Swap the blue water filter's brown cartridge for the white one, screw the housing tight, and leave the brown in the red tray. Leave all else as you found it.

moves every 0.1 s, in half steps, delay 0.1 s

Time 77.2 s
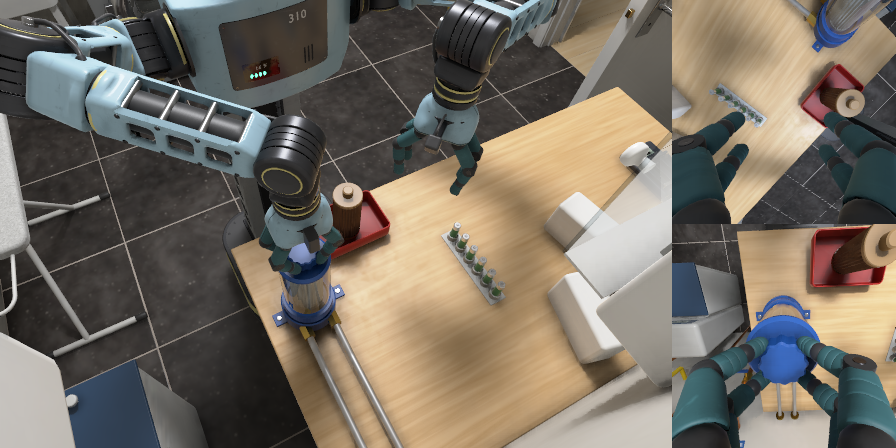C559 R490658332500600500590500543025t519478630i519520630m481519630r481480630e416593355 L539649363494599486409500542074t519545631i519455631m481455631r481545631e581616433

Rt500498500i500502500m500502500r500498500
R497494500t500496500i500504500m500503500r500496500
R497472500499506501500t500489500i500512500m500511500r500488500
R496446502499508501500t500484501i500518500m500518500r500481500
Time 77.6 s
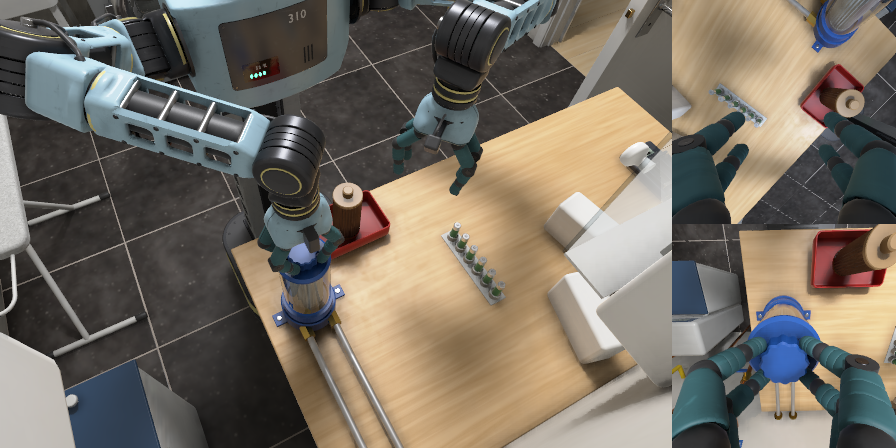C559 R489657332500600500590500544033t518474630i519524631m481524631r481477631e416593355 L538649363494599486409500542074t519545631i519455631m481455631r481545631e581616433

R487426499500504500500t500490501i500518499
R472422498500498500500i500508500m500508500r500492500
R443436491500486500500i500501500m500502500r500498500
R414456487500474500500
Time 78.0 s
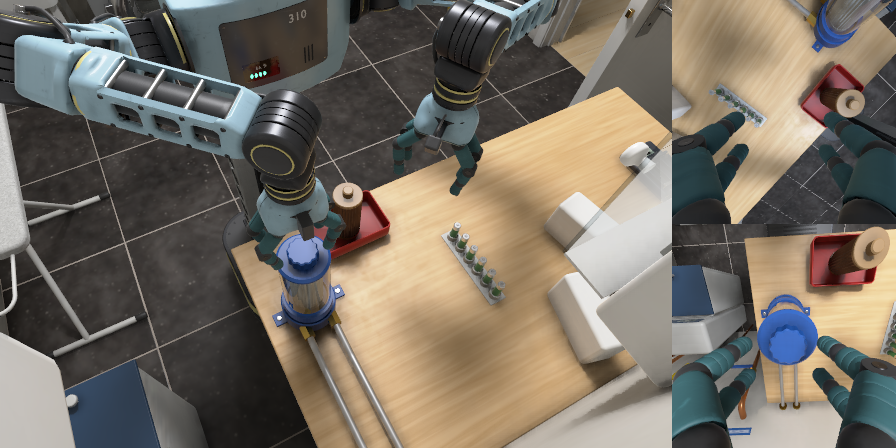C559 R487645331500600500590500543062t518462631i519540631m481539631r481461631e412590357 L539649363494599486409500542074t519545631i519455631m481455631r481545631e581617433

R400474482500468500500
R399484481500466500500
R417490487500472503500i500499500
R440494491500478503500
